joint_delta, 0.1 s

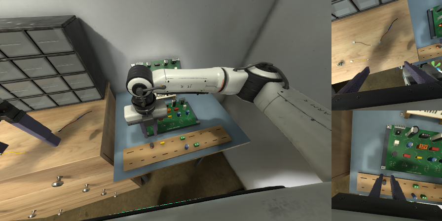R joints 84 11 -86 100 -96 93 81, 386 19 913, 1 0 -100, 13 -99 0, 27. L joints 89 80 -66 125 -77 109 -133, 330 350 1036, 0 0 -100, 0 -100 0, 128. Torso joints 362. Base. Head -8 49. Camera 147 -11 1329, 65 -9 -75, -14 -99 0

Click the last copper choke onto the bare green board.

R488500491547494498548500 L500500500500499500500500 B500500500
